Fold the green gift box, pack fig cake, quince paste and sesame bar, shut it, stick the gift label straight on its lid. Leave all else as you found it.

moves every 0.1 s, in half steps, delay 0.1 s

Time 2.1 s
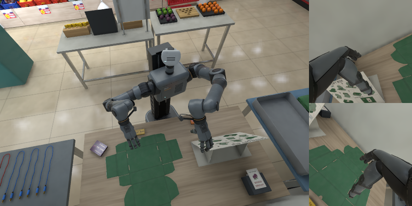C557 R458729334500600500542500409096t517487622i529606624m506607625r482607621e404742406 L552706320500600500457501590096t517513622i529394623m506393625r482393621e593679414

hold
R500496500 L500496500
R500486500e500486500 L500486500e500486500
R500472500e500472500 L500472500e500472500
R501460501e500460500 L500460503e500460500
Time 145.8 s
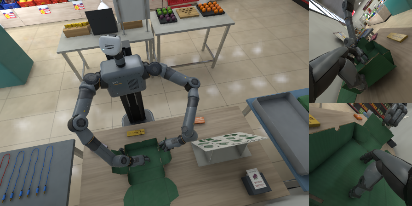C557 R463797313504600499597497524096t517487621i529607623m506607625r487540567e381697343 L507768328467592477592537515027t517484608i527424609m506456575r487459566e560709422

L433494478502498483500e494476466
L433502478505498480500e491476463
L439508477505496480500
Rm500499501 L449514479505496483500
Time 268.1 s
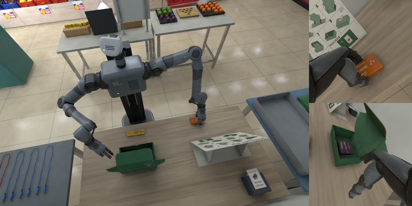C557 R404762324500600500581500441096t516487622i529606624m506607625r487540567e325728403 L583795397500600500491500600057t517491624i527418625m506417625r487460566e562672463

L497446500t500489499i500504499m500505499r500500498
L499462499t501482498i500507499m500509498r500500497e487462488
Lt501481497i499509499m500511498r500500497
L500502500t500501501i500503501m500502501r500500502
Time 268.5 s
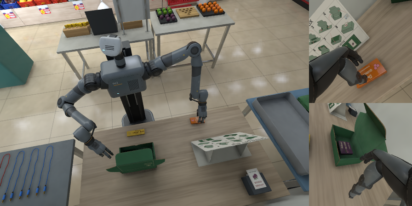C557 R403762324500600500581500441096t516487622i529606624m506607625r487540567e325728403 L582787397500600500491500600037t517478623i526425624m506425623r487460564e559662461

Lt499502502i500503501m500502502
Lt499501501i500504500m500503501
Lt500507500i501494500m500495500
Lt500514500i501487500m500487500
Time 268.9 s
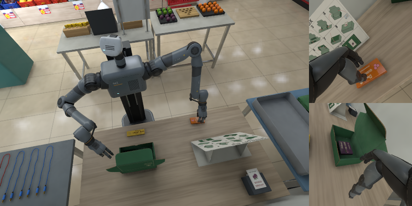C557 R404762324500600500581500441096t516487622i529606624m506607625r487540567e325728403 L582787397500600500491500600031t517477624i526430625m506429625r487460567e559662461

Lt500519500i502482500m500482500
Lt500519500i502482500m500482500
Lt500515500i502483500m500483500
Lt500512500i501490500
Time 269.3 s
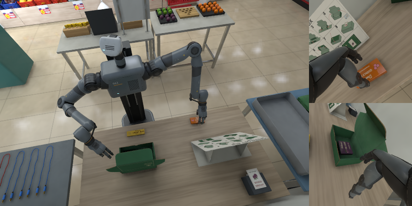C557 R404762324500600500581500441096t516487622i529606624m506607625r487540567e325728403 L582787397500600500491500600075t517499624i528407625m506407625r487460567e559662461

Li500495500
Lm500498500
L500490500
L500468500
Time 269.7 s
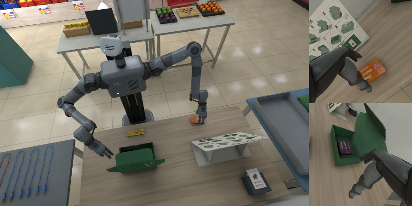C557 R403762324500600500581500441096t516487622i529606624m506607625r487540567e325728403 L582787397500600500491500600093t517508623i529399625m506399625r487460567e559662461

L499452501
L499446501
L499458501
L499478499
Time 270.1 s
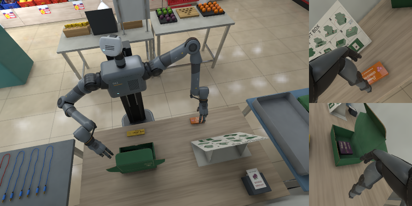C557 R403762324500600500581500441096t516487622i529606624m506607625r487540567e325728403 L582777397501600500491500600093t517508623i529399625m506399625r487460567e555654458

hold
hold
hold
L500524500
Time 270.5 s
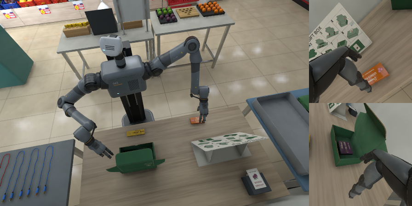C557 R404762324500600500581500441096t516487622i529606624m506607625r487540567e325728403 L582775397500600500491500600093t517508623i529399625m506399625r487460567e553651458

L500548503
L500560503
L501560501
L499558501500502500500
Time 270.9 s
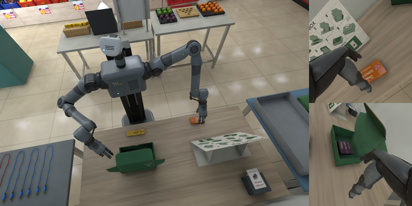C557 R403762324500600500581500441096t516487622i529606624m506607625r487540567e325728403 L582786397500600500491500600093t517508623i529399625m506399625r487460567e557659460

L499552501
L500534500
L501516501
L501504501
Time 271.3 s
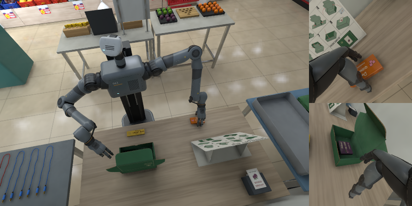C557 R403762324500600500581500441096t516487622i529606624m506607625r487540567e325728403 L582795397500600500492500600093t517508623i529399625m506399625r487460567e561670463

hold
hold
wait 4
L500502500
L500506500
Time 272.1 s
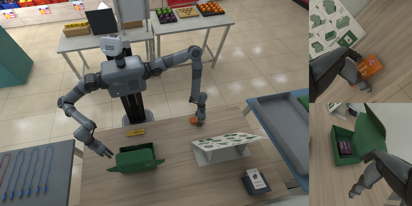C557 R403762324500600500581500441096t516487622i529606624m506607625r487540567e325728403 L582795397500600500492500600093t517508623i529399625m506399625r487460567e561671463

L500510500
L500512500
L500512500
L500500500
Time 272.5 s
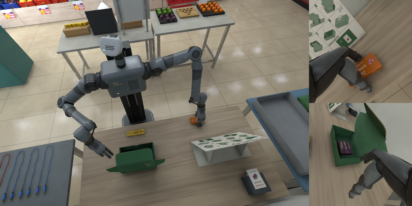C557 R403762324500600500581500441096t516487622i529606624m506607625r487540567e325728403 L582797397500600500492500600092t517508623i529399625m506399625r487460567e562673464

L500498503
hold
hold
hold
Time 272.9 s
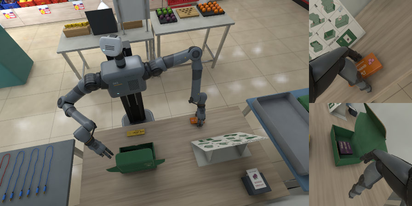C557 R404762324500600500581500441096t516487622i529606624m506607625r487540567e325728403 L582797397500600500492500600093t517508623i529399625m506398625r487460567e562673463

hold
Lt500497500m500501500
L500498500t500494500i500503500m500504500
Lm500505500
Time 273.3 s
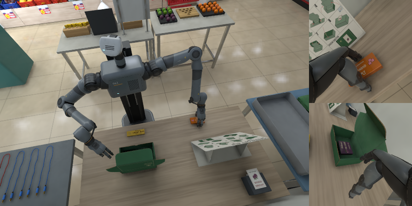C557 R403762324500600500581500441096t516487622i529606624m506607625r487540567e325728403 L582797398500600500492500600090t517506624i529399625m506399625r487460567e562673463

Lt500495500i500503499m500505500
Lt500495500i500503499m500505500
Lt500494500i500503500m500505500
Lt500495500i500505500m500505500
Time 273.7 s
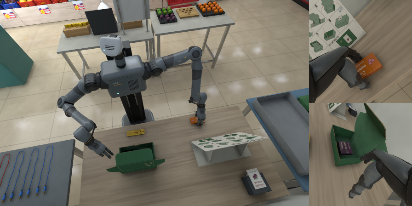C557 R403762324500600500581500441096t516487622i529606624m506607625r487540567e325728403 L582797398500600500492500600077t517499624i528405625m506406625r487460567e562672463

Lt500495500i500505500m500505500
Lt500495500i500504500m500505500
Lt500495500i500505500m500505500
Lt500496500i500505500m500505500
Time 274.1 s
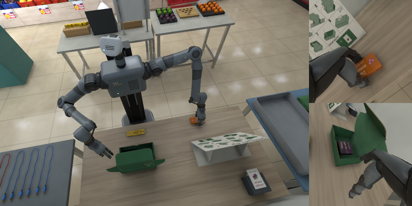C557 R403762324500600500581500441096t516487622i529606624m506607625r487540567e325728403 L582797398500600500492500600065t517493624i528410625m506412625r487460567e562672463

Lt500496500i500505500m500505500
Lt500496500i500505500m500505500
L500498500t500496500i500505500m500501500
L500488500t500501500i500505500
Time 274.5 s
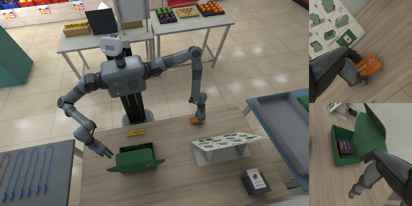C557 R403762324500600500581500441096t516487622i529606624m506607625r487540567e325728403 L582797398500600500492500600056t517489624i527416625m506417625r487460567e562672463

L500474500t500498500i500501500m500502499
L500456500t500490499i500503500m500506499r500500498
L497448500t501482498i499507499m500509498r500500497
L497464500t501481497i499510499m500510498r500500497
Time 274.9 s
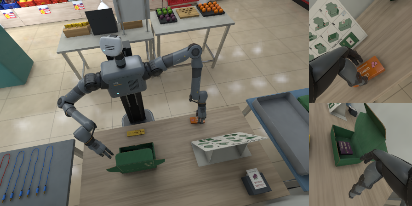C557 R404762324500600500581500441096t516487622i529606624m506607625r487540567e325728403 L582790398500600500492500600047t517483623i527419625m506421624r487460565e560667462

Lt500502501i500501500m500500501r500500502
L500500500t499503502i500503501m500502502
Lt499502502i500503501m500503502
Li500505500m500505500
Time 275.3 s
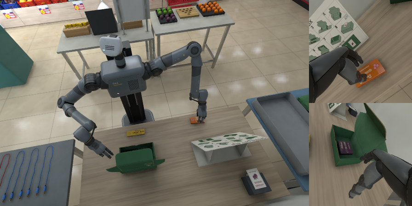C557 R404762324500600500581500441096t516487622i529606624m506607625r487540567e325728403 L582787398500600500492500600035t517477624i526426625m506426625r487460566e559662461

Lt500495500i499506500m500506500
Lt500495500i499506500m500506500
Lt500495500i499506500m500505500
L501500501t500495500i499506500m500506500
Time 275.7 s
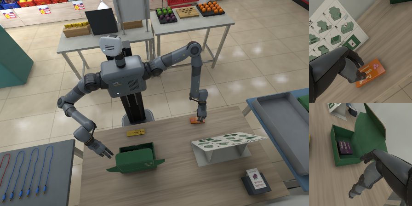C557 R403762324500600500581500441096t516487622i529606624m506607625r487540567e325728403 L582787398500600500492500600022t517472624i525433625m506433625r487460567e559662461

Lt500495500i499506500m500506500
Lt500495500i499506500m500506500
Lt500495500i499507500m500506500
Lt500495500i499507500m500506500
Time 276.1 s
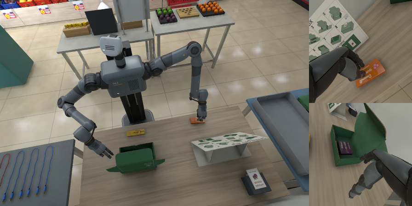C557 R403762324500600500581500441096t516487622i529606624m506607625r487540567e325728403 L582787398500600500492500600009t517466624i525441625m506441625r487460567e559662461

Lt500495500i499507500m500506500
Lt500506499i501493499m500494499
Lt500513499i501486499m500486499
Lt500518500i502482500m500482500
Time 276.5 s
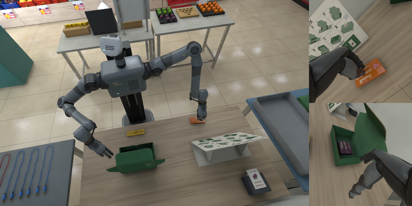C557 R403762324500600500581500441096t516487622i529606624m506607625r487540567e325728403 L582787398500600500492500600006t517465624i524443625m506442624r487460567e559662461

Lt500518500i502482500m500482500
Lt500518500i502482500m500482500
Lt500518500i502482499m500482500
Lt500518500i502482500m500483500
